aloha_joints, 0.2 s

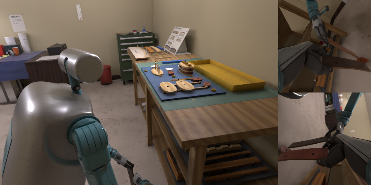R joints 25 13 -25 65 90 -43 -147, 481 -72 300, 54 30 -79, -22 95 21, 39, tips 16 21 124, 22 79 125, 4 70 125. L joints 17 13 -27 74 89 -20 -120, 471 79 298, 47 -12 -88, -31 90 -29, 38, tips 16 -19 125, 22 -77 125, 4 -65 123. Torso joints 14. Base. Camera 81 -699 1266, 50 76 -41, 82 -56 -5
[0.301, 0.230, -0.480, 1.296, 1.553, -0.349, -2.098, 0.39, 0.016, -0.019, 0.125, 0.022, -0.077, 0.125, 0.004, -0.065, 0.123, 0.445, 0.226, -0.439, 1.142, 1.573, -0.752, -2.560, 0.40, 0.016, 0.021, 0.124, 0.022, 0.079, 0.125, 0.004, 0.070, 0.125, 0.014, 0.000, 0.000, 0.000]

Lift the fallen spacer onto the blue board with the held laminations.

[0.298, 0.229, -0.474, 1.298, 1.568, -0.356, -2.111, 0.23, 0.022, -0.047, 0.118, 0.020, -0.052, 0.118, 0.004, -0.065, 0.123, 0.445, 0.226, -0.436, 1.140, 1.582, -0.759, -2.565, 0.25, 0.023, 0.052, 0.114, 0.020, 0.049, 0.117, 0.004, 0.069, 0.125, 0.014, 0.000, 0.000, 0.000]
